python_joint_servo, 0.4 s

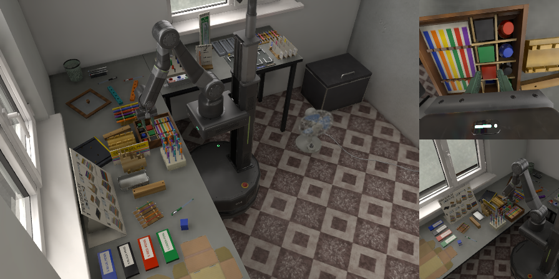R joints -2 37 113 0 30 -84, 422 -51 67, 0 0 -100, 100 -7 0, 38. Torso joints 415. Base. Camera 735 1463 1514, -28 -63 -72, -90 43 -2
arm.servo_j([-0.041, 0.650, 1.964, 0.000, 0.526, -1.459])
arm.gripper.move(0.038)
torso.move(0.415)
base.move(0.000, 0.000, 0.000)

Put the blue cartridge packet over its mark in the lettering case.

arm.servo_j([-0.096, 0.432, 1.911, -0.001, 0.797, -1.397])
